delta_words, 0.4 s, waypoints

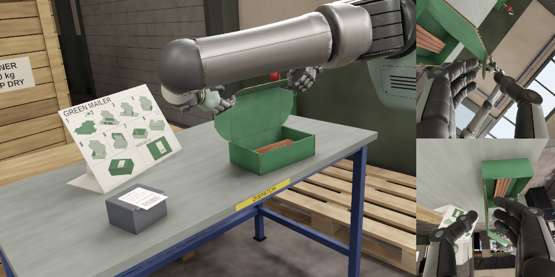R 313 315 1460, -50 77 -39, 59 -3 -81, 26, tips 0 -22 145, 23 21 146, 0 21 146, -23 21 147. L 28 275 1206, 52 24 82, -33 -83 45, 26, tips 0 23 145, 23 -21 147, 0 -21 147, -23 -21 146. Base. Camera 541, -3 33 94, 100 8 0

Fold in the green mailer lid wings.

R right 0 open 1t500500500i500500500m500500500r500500500 L left 41 down 11 near 8 tipnear 27 ccw 4 tipright 9 open 1t500500500i500499500m500500500r500500501 B500500500
